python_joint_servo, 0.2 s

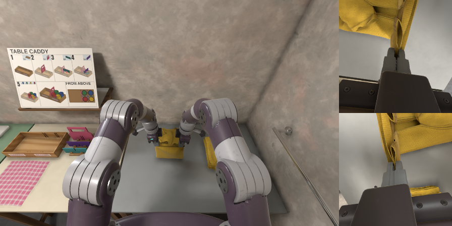R joints -12 46 15 83 13 35 -88, 506 -63 954, 1 14 -99, 100 0 1, 3. L joints -11 41 24 77 12 37 -89, 510 74 958, 1 -13 -99, -100 0 -1, 6. Torso joints 788. Base. Camera 18 0 1668, 72 0 -69, 0 -100 0
right.servo_j([-0.211, 0.795, 0.259, 1.448, 0.228, 0.619, -1.544])
right.gripper.move(0.003)
left.servo_j([-0.188, 0.714, 0.414, 1.337, 0.210, 0.654, -1.549])
left.gripper.move(0.006)
torso.move(0.788)
base.move(0.000, 0.000, 0.000)

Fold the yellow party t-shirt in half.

right.servo_j([-0.210, 0.798, 0.257, 1.444, 0.228, 0.628, -1.544])
right.gripper.move(0.001)
left.servo_j([-0.187, 0.715, 0.413, 1.336, 0.210, 0.655, -1.548])
left.gripper.move(0.007)
base.move(0.045, 0.001, -0.001)
